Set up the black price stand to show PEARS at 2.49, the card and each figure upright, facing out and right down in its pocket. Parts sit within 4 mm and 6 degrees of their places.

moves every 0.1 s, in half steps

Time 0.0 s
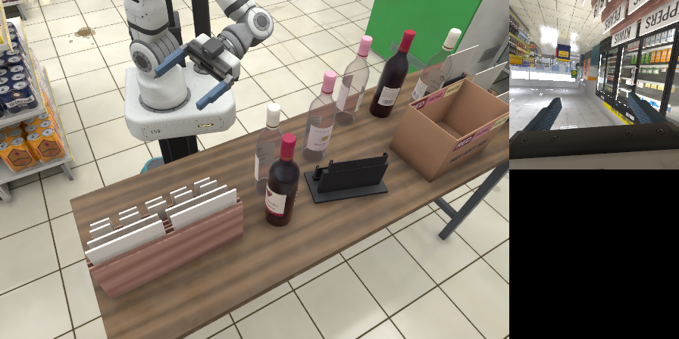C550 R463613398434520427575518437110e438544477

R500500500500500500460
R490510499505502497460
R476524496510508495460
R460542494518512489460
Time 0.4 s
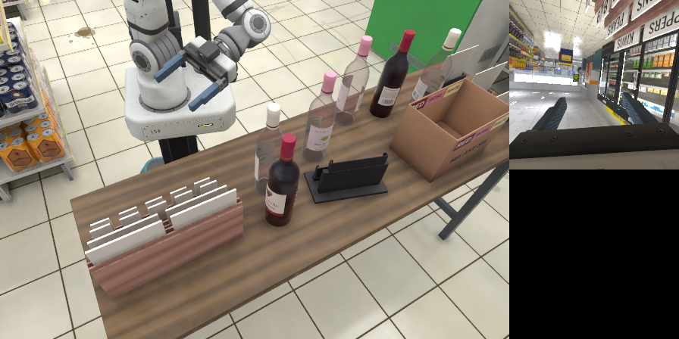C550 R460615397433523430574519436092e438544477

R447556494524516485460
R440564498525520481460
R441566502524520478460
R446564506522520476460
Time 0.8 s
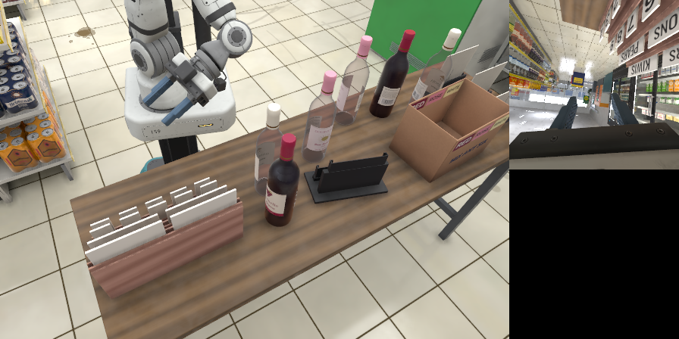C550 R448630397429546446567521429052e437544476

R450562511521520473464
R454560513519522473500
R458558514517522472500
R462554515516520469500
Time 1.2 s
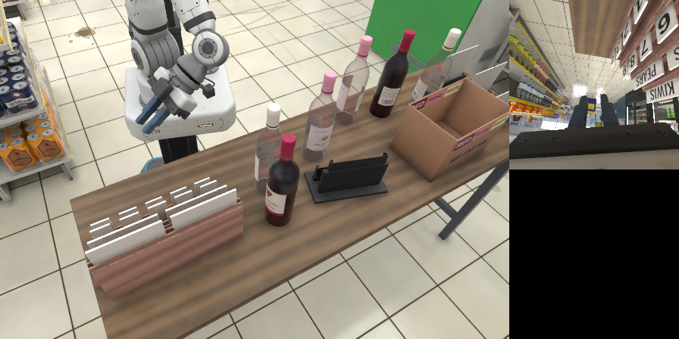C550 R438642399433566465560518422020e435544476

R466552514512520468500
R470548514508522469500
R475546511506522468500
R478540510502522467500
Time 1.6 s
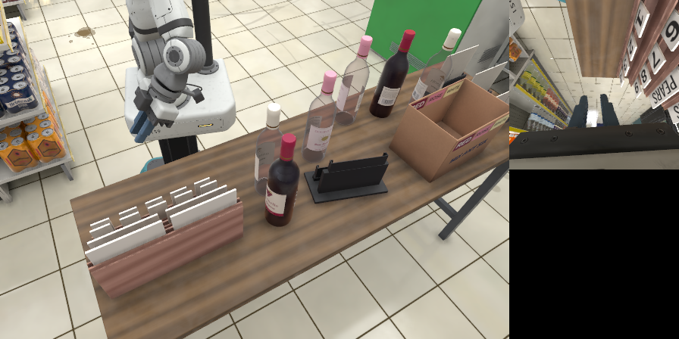C550 R432652402446581478550510414020e433544477

R479534508500522468500
R484526505498518474500
R489520503497514482500
R494510500499508491500
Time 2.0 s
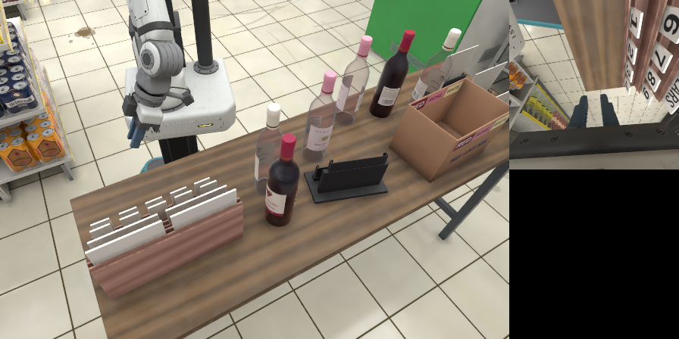C550 R429658403458589483540501408020e432544479

R498504499499504496500
hold
R500500500500500500500
hold
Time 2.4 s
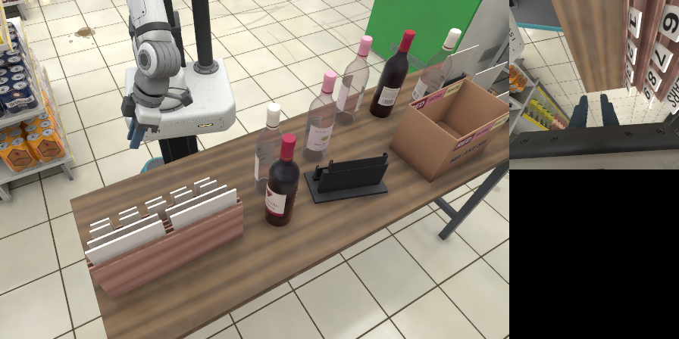C550 R429658403459590483539501408020e432544479

R506504496505498497500
R512508487511498491500
R521518473516498482500
R528526459521496475500
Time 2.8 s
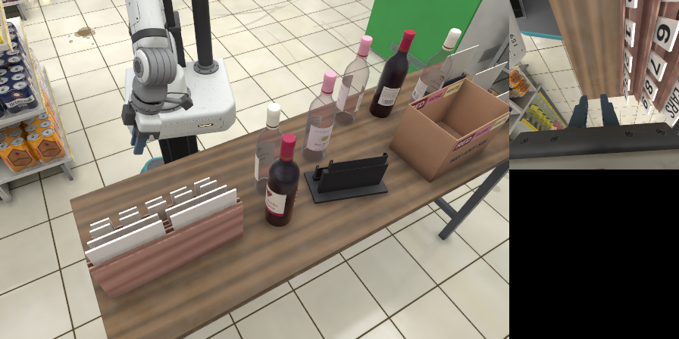C550 R431660400465593489541504409020e434544473

R534532448520492469500
R535536438517492466500
R531542434511492466500
R525548435506492468500
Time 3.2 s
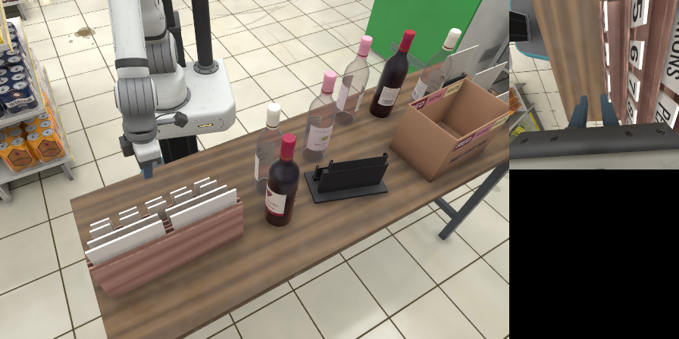C550 R439668386491600500548505412020e435547456

R518550449502494475500
R510548470500496485500
R504534489
hold
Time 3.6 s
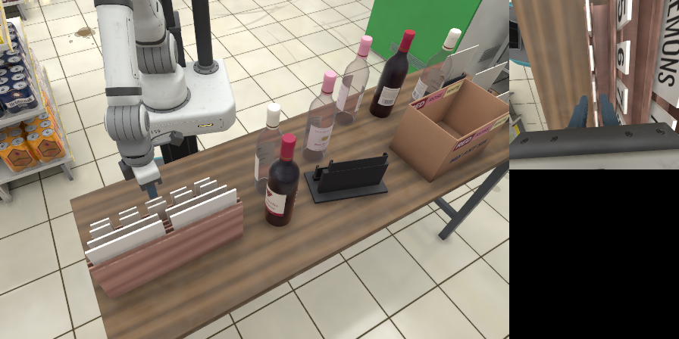C550 R441677380500600501550501413020e435551443

hold
hold
R500500500
R500504500
R500520500500502500500
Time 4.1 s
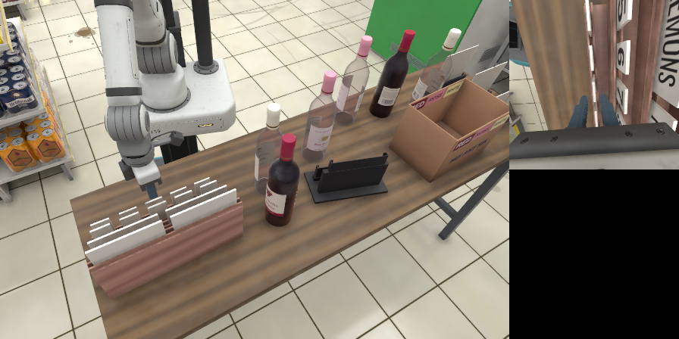C550 R441677380499600501550501413020e435551443

R500536500498504499500
R500546500499504497500
R500546500
R500544500500502500500
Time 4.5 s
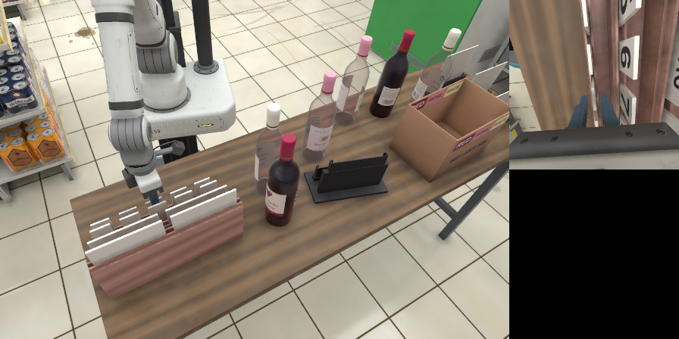C550 R441686380501600500548500412020e436554437

R500536500
R500520500
hold
hold
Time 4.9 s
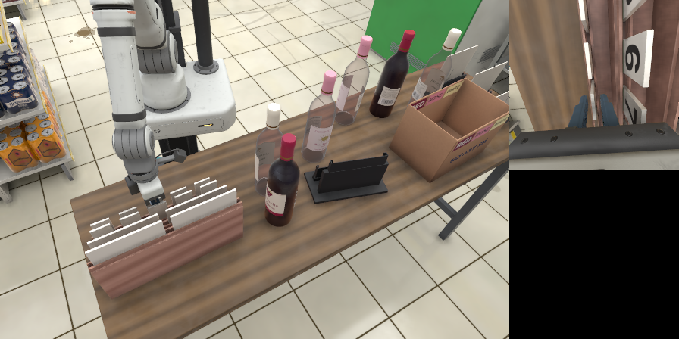C550 R441691380500600500547500412020e436556433

R500500500500500500480
hold
hold
hold
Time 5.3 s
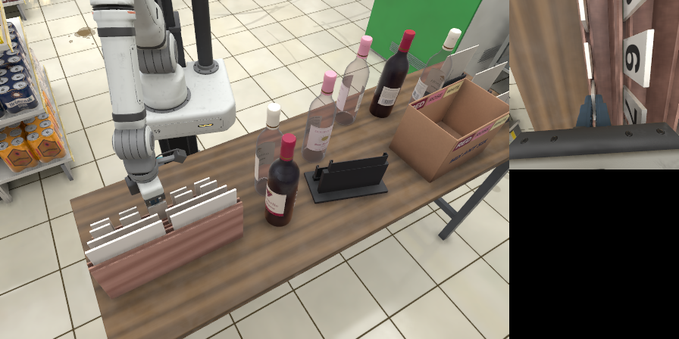C550 R441691380500600500547500412005e436556432

hold
hold
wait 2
R500474500
R500446500498500499500
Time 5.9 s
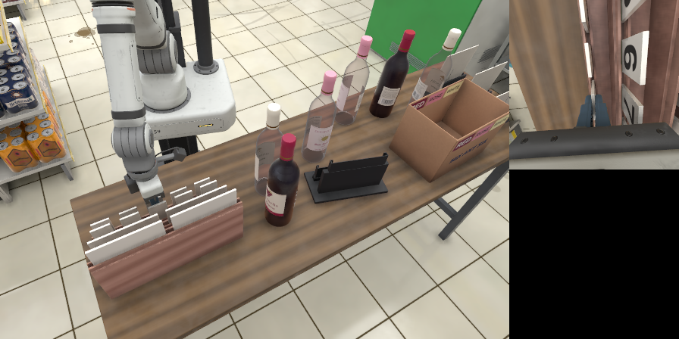C550 R441687380500600500547500412004e436555434

R506416502492500499500
R514400502488500498500
R528392505478502497500
R540394506470502495500
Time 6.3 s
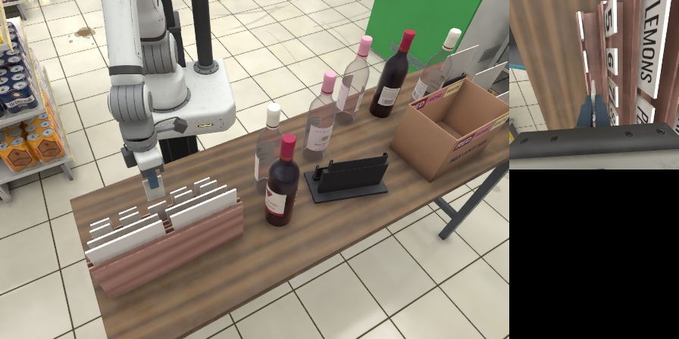C550 R445667380502599487547488412004e435548453

R553400511467502492500
R563404512466502487500
R570412516468502483500
R578416519468502481500
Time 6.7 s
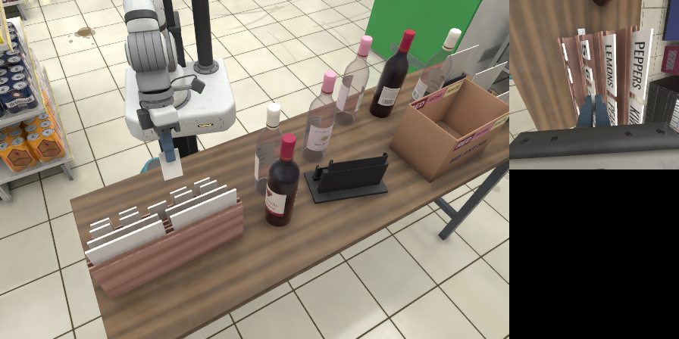C550 R458647384510593464543463418004e432544478

R584420520469502478500
R588426522471502474500
R589430524474500471500
R593434525477498467500
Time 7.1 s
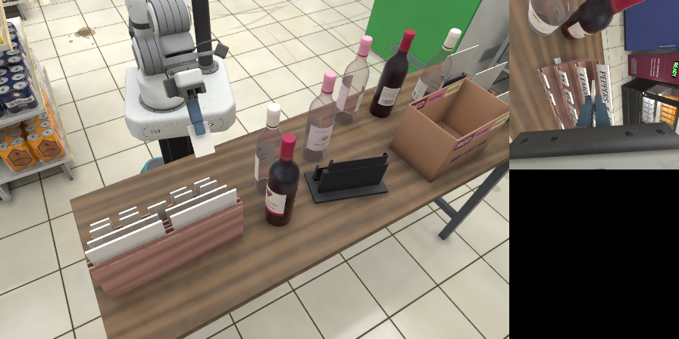C550 R476632388526580446533440427004e425545494

R596436529483498467500
R599438532491498468500
R600440534501496471500
R600444534508496475500
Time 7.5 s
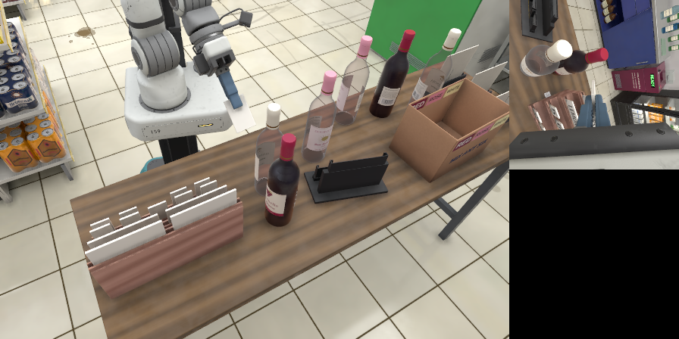C550 R496619395543570443520431430004e419546498

R604452537513496479500
R605464538516496482500
R610484535518496483500
R614502532518496485500
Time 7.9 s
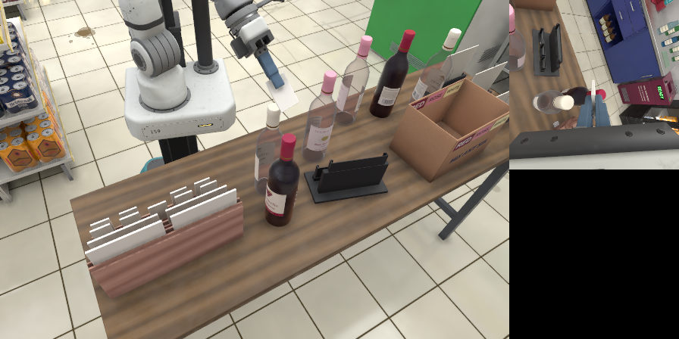C550 R518613403553570452512437423004e420545491

R614520530518496489500
R611532527521498494500
R607542526525498502500
R605548525528500511500
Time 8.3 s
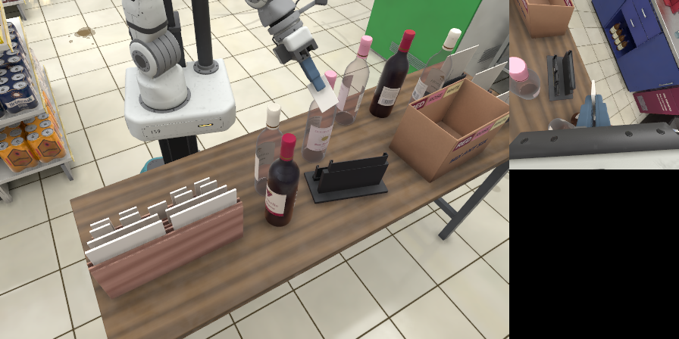C550 R541619409555575464512450415004e433544480

R601554524529500520500
R598558523528502526500
R593560524527502528500
R589562522524502529500
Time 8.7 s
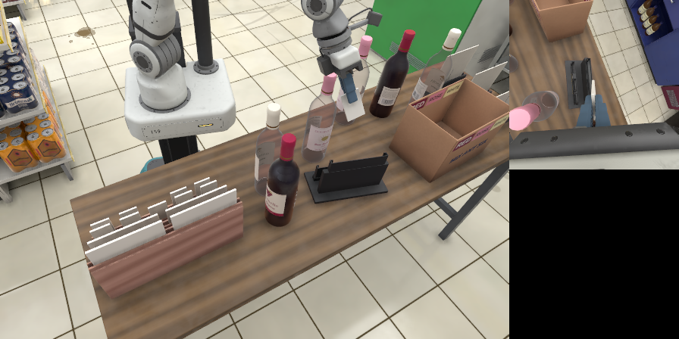C550 R561631414539590479518471406004e457548467

R584568520522504528500
R580574519520504529500
R572580519517502531500
R564586516517502531500
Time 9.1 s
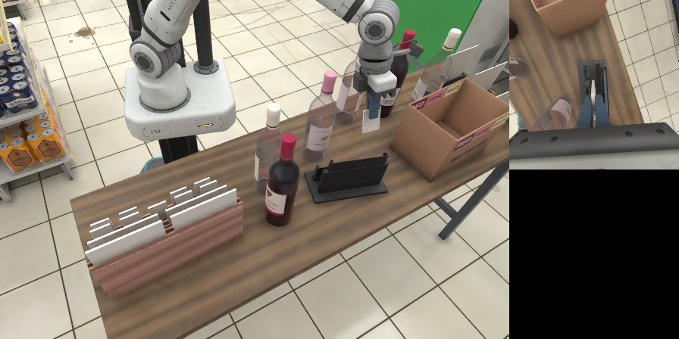C550 R577647418517598492521489403004e483561459

R553590513514502528500
R541590511511502525500
R525582508507502517500
R513572504503500509500
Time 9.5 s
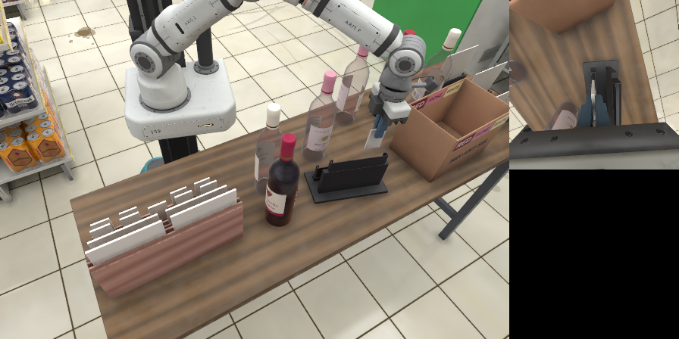C550 R585665420501600499521499402004e501577453

R504556501501500504500
R502544501
R500524500
hold
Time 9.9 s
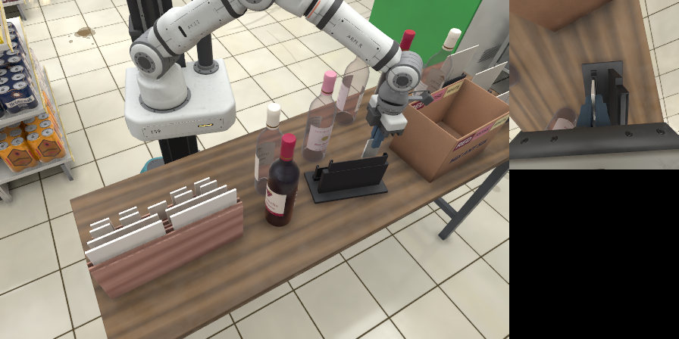C550 R585673420500600500521500402004e505582452

hold
hold
R500500500
R500504500
R501510498500502500500
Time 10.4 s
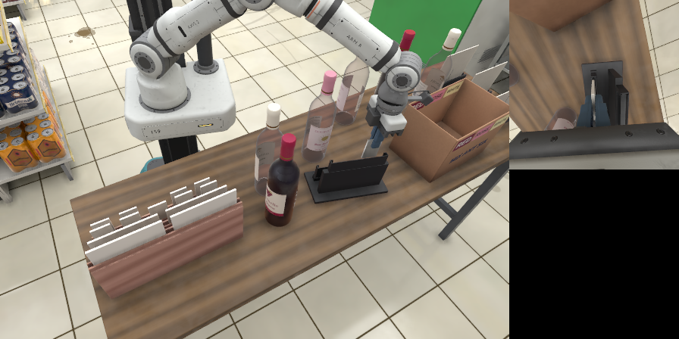C550 R585673420500600499520499402004e505581452

R503512499
R503510499500502500500
R500510500
R500510500
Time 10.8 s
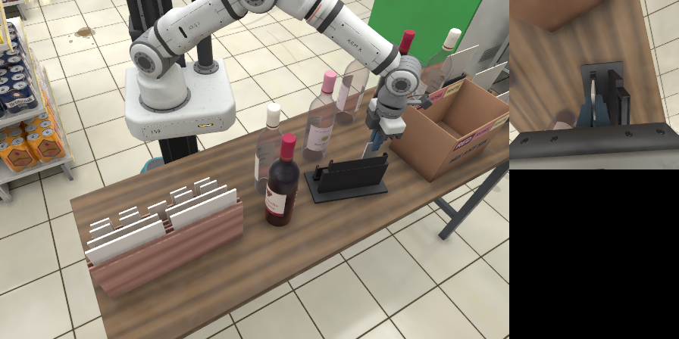C550 R585676420500600499519500402004e506583452

R500512500
R500512500
R500512500
R500510500
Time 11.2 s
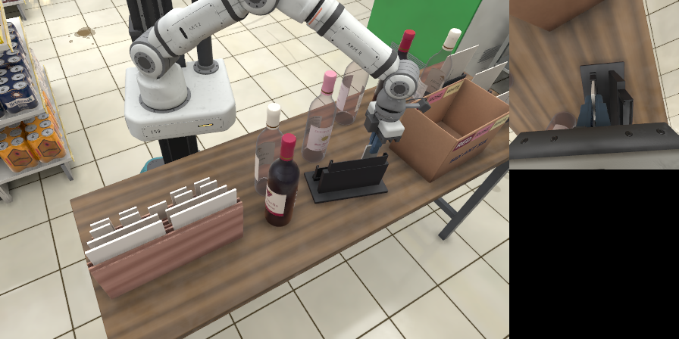C550 R586678420500600499519499402004e506584452

R500512500
R500512500
R500512500
R500510500
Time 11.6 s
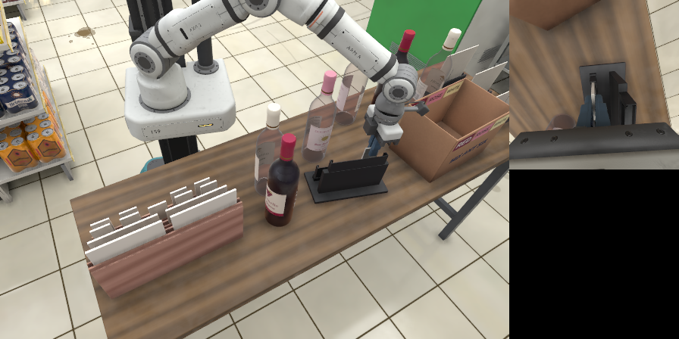C550 R586681420500600500519500402004e507585451

R500510500
R500510500
R500512500
R500512500
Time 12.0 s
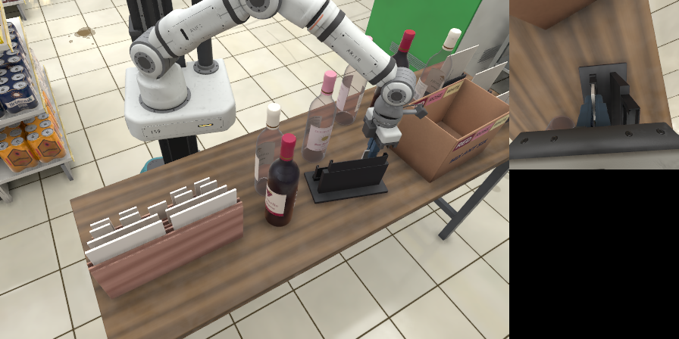C550 R586683420500600499519500402004e507586451

R500512500
R500512500
R500512500
R500512500
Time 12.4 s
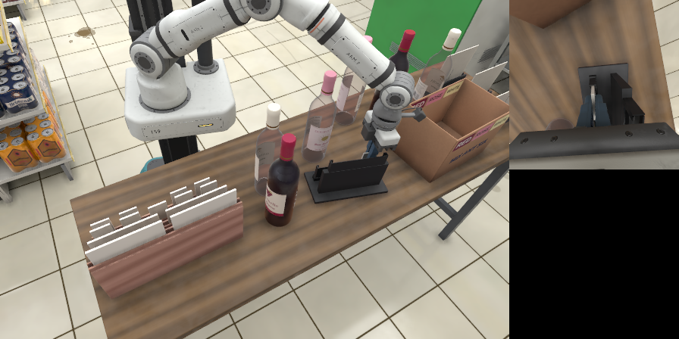C550 R586685420500600500519500402004e508587451

R500512500
R500510500
hold
R500510500
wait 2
R502500501500500500500
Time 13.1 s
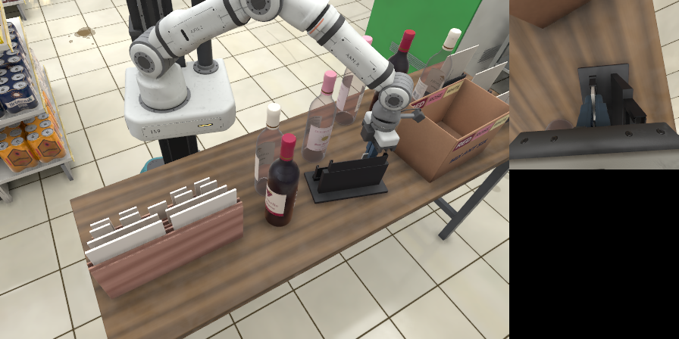C550 R586686420501600500519499402004e508587451

hold
hold
hold
R500500500
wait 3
R500500500500500500516
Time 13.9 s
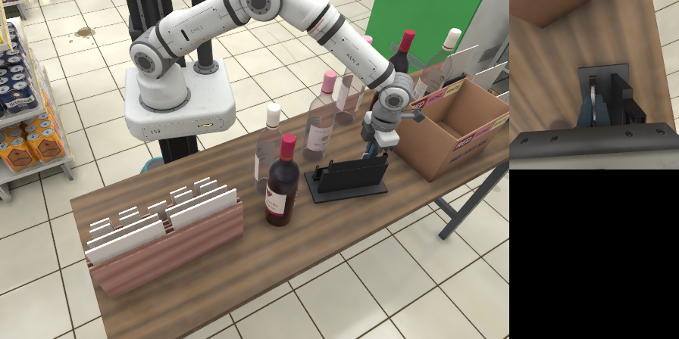C550 R586686420501600500519500402004e508587451

hold
hold
hold
hold
